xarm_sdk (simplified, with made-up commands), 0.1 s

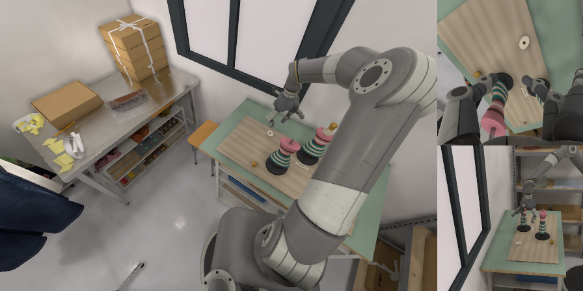R 646 -18 219, -1 0 -100, 57 -82 -1, 50, tips 0 -38 176, 30 125 156, 0 35 178, -30 125 157. Base. Camera 10 171 869, 55 11 -83, 19 -98 0
arm.set_servo_cartesian([645.7, -18.4, 219.2, -179.6, 0.5, 35.0])
arm.set_gripper_position(277)
arm.move_thumb(0.0, -37.8, 175.9)
arm.move_index(30.3, 125.2, 156.5)
arm.move_middle(0.0, 35.1, 177.9)
arm.move_ring(-30.3, 125.1, 156.5)
base.move(0.0, 0.0, 0.0)

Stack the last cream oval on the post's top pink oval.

arm.set_servo_cartesian([682.4, -20.3, 167.0, -179.8, -0.1, 28.9])
arm.set_gripper_position(279)
arm.move_thumb(0.0, -38.1, 176.0)
arm.move_index(30.3, 125.4, 156.9)
arm.move_middle(0.0, 35.6, 178.0)
arm.move_ring(-30.3, 124.6, 156.6)
